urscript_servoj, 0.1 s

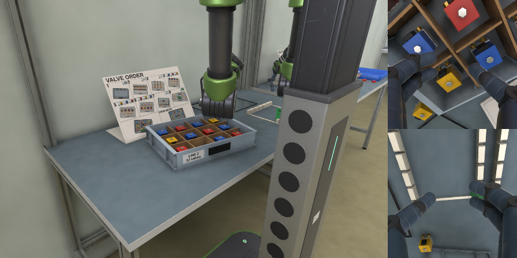R joints 65 -7 121 36 -94 124, 287 -513 151, 0 0 -100, -100 0 0, 44, tips 0 -31 146, 12 30 147, -12 30 147. L joints -57 4 101 -42 -105 -98, 356 -73 103, 0 2 -100, 80 59 1, 42, tips 0 30 145, 12 -29 146, -12 -29 147. Torso joints 722. Base. Camera -367 733 512, 66 -63 -41, -69 -73 1
servoj([1.1346, -0.1153, 2.1173, 0.6214, -1.6440, 2.1694]) # right
rq_move(167) # right
set_thumb([0.000, -0.031, 0.146]) # right
set_index([0.012, 0.030, 0.147]) # right
set_middle([-0.012, 0.030, 0.147]) # right
servoj([-1.0004, 0.0695, 1.7681, -0.7384, -1.8276, -1.7095]) # left
rq_move(171) # left
set_thumb([0.000, 0.030, 0.145]) # left
set_index([0.012, -0.029, 0.146]) # left
set_middle([-0.012, -0.029, 0.147]) # left
set_torso([0.722])
set_base([0.000, 0.000, 0.0000])

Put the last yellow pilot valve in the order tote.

rq_move(168) # right
set_thumb([0.000, -0.030, 0.146]) # right
set_middle([-0.012, 0.029, 0.147]) # right
servoj([-1.0378, 0.2385, 1.5517, -0.7201, -1.7600, -1.7003]) # left
set_thumb([0.000, 0.029, 0.145]) # left
set_base([0.000, 0.000, -0.0002])
